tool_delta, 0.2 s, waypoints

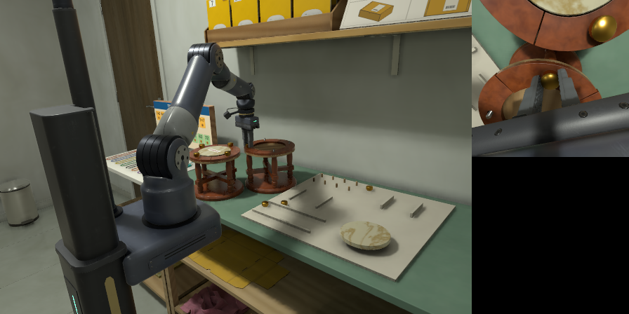R 26 387 1376, 0 100 0, -56 0 83, 24. Base. Camera 583, -2 31 95, 100 7 0

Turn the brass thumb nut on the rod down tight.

R500500500500500560476 B500500500
